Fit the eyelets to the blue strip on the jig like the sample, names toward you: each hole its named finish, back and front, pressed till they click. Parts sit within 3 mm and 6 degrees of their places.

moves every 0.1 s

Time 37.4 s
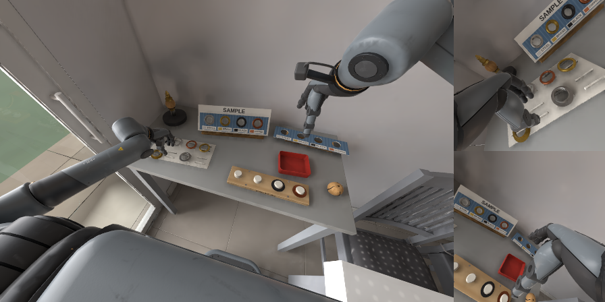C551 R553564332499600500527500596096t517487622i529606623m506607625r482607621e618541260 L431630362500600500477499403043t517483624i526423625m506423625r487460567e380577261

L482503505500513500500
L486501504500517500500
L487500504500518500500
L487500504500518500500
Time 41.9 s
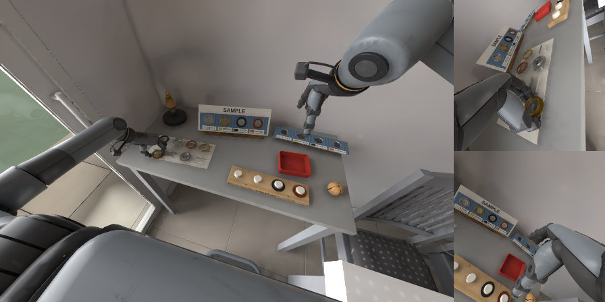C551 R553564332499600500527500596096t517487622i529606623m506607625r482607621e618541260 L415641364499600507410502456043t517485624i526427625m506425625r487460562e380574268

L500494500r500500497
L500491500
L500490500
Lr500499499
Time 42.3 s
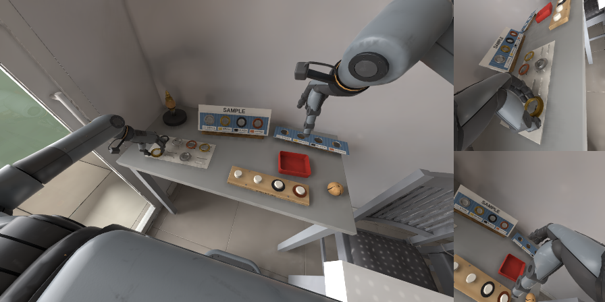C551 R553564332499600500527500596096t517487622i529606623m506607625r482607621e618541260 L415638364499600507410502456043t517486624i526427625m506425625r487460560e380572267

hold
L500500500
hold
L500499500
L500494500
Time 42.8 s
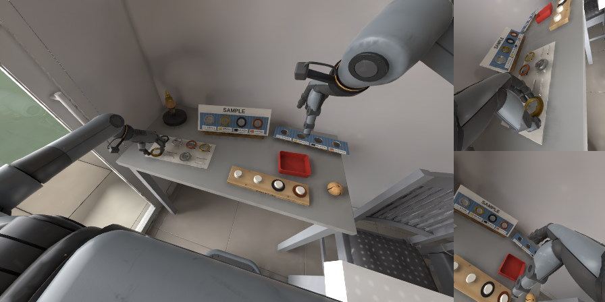C551 R553564332499600500527500596096t517487622i529606623m506607625r482607621e618541260 L415637364499600507410502456043t517486624i526427625m506425625r487459559e379572267

L503488499
L515485495
L528486491e496488497
L540488488e497488499
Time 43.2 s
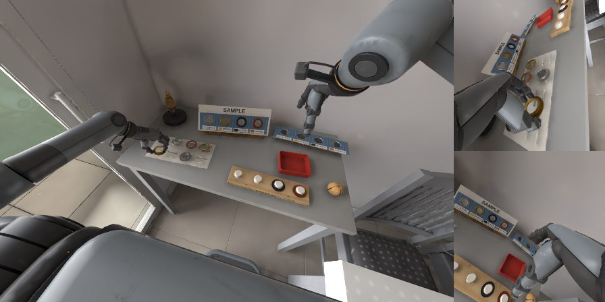C551 R553564332499600500527500596096t517487622i529606623m506607625r482607621e618541260 L424631362499600507410502456043t517486624i526427625m506425625r487459559e378568266

L548492485e498492499
L550494485e500495504
L550496485500499499500
L549497485499495499500
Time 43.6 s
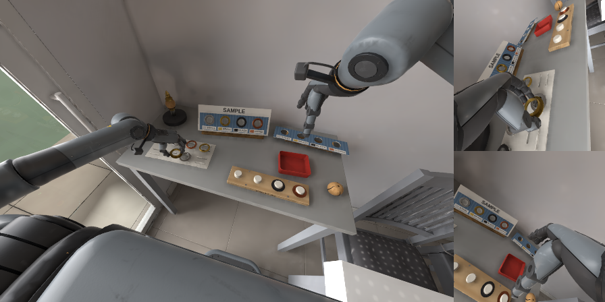C551 R553564332499600500527500596096t517487622i529606623m506607625r482607621e618541260 L445629355499600507411502455043t517486624i526427625m506425625r487459559e378565268

L549498484499490499500
L550499484499488499500
L551499485499487499500
L551499485499487499500
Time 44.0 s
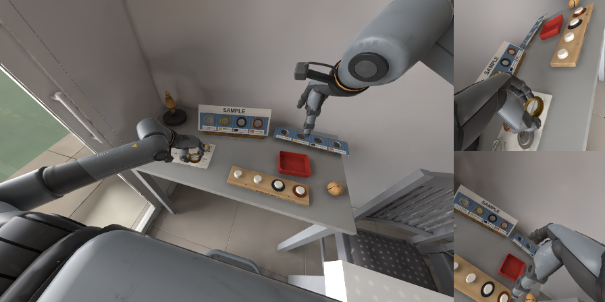C551 R553564332499600500527500596096t517487622i529606623m506607625r482607621e618541260 L467629348498600504420501440043t517486624i526427625m506425625r487459559e381573272

L550499485499487499500
L550500485498487499500
L550500486498487499500
L551500485499488499500
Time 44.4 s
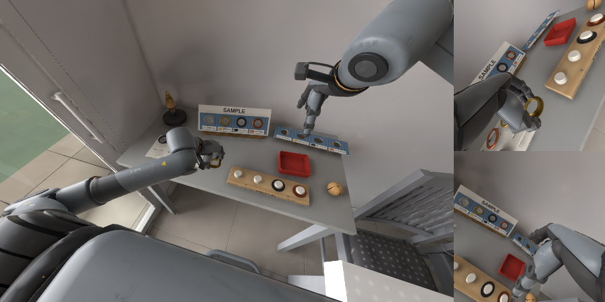C551 R553564332499600500527500596096t517487622i529606623m506607625r482607621e618541260 L489629341499600501434500425043t517486624i526427625m506425625r487459559e393591278

L550500485500488499500
L550501485500491499500
L550502485499495499500t502494500m500503499r500499500
L549504485499497500500
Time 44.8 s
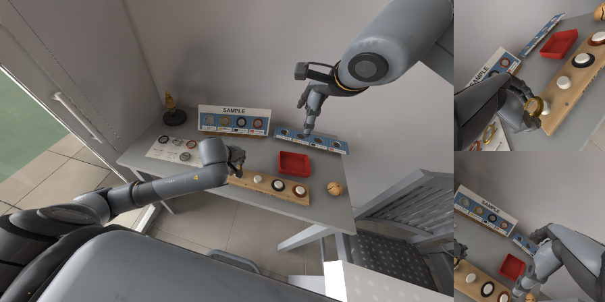C551 R553564332499600500527500596096t517487622i529606623m506607625r482607621e618541260 L511630334500600500443500418043t517486624i526427625m506425625r487458559e411604286

L548505485
L546505485
L539504487
L528503491
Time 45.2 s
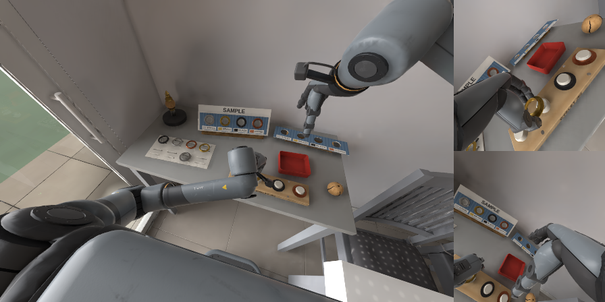C551 R553564332499600500527500596096t517487622i529606623m506607625r482607621e618541260 L530632328500600500444499417043t518486624i526427625m506426625r487458559e429610291

L517502495t499494499
L507501497
L502500499
hold
hold
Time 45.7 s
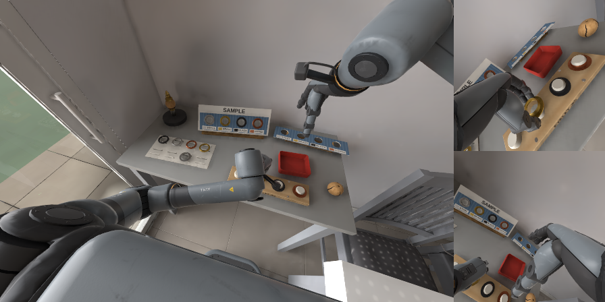C551 R553564332499600500527500596096t517487622i529606623m506607625r482607621e618541260 L533632327500600499444500417043t517486624i526427625m506425625r487458559e434610291

L498503500503500497500
L497506499505500495500
L497508498504500495500
L498509499503500496500
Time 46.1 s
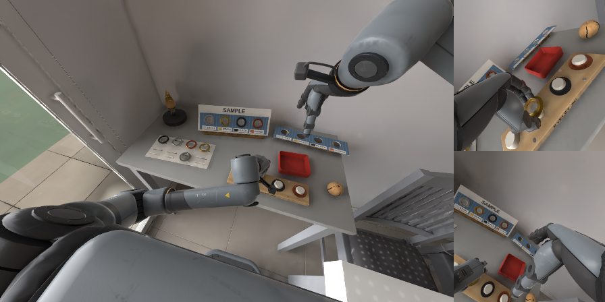C551 R553564332499600500527500596096t517487622i529606623m506607625r482607621e618541260 L532634327506600505444507418043t517486624i526427625m506425625r487458559e430611288

L499510499
L500509499t501496500i500502500m500502500
L500506500t500499500i500501500m500501500
L500503500t500501500i500499500m500499500
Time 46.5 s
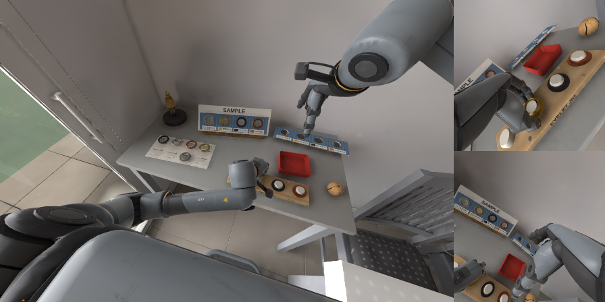C551 R553564332499600500527500596096t517487622i529606623m506607625r482607621e618541260 L532638327507600506444509418044t517486624i526427625m506425625r487458559e428612286

L500501500t500501500i500499500
Lt500502500i500498500m500497500
Lt500503500i500498500m500497500
Lt500505500i501493500m500493500r500500501
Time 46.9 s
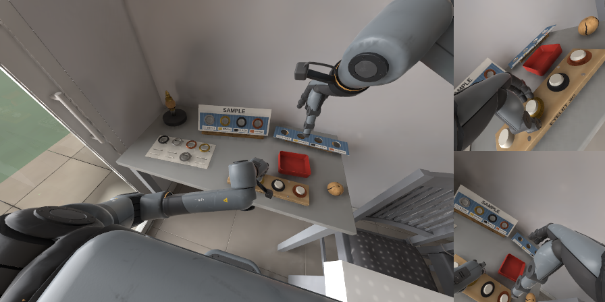C551 R553564332499600500527500596096t517487622i529606623m506607625r482607621e618541260 L532638327507600506444509418048t517488624i526425625m506423625r487458559e428612286

Li501491500m500494500r500501504
Lt500501500r500501505
L500498500r500501505
L500493500t501500500i500498500m500498500r500501504
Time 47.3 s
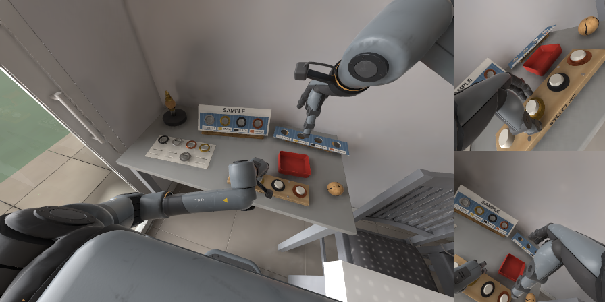C551 R553564332499600500527500596096t517487622i529606623m506607625r482607621e618541260 L532638327507600506444509418058t516491624i527416625m506417625r487459564e428612286

L497488501t500501500
L483487506e485492504
L467488512
L456490517
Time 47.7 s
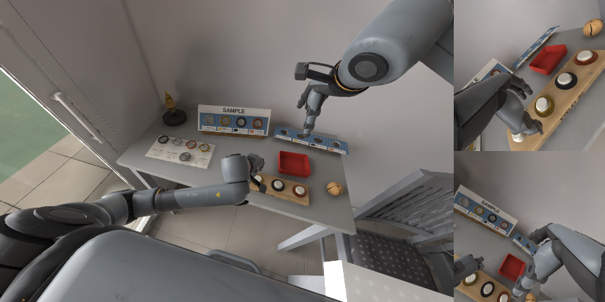C551 R553564332499600500527500596096t517487622i529606623m506607625r482607621e618541260 L525633330507600506444509418060t517492624i527415625m506415625r487460566e421609287

L451493519
L450495519499496501500
L450497519498491502500
L451499519498489502500
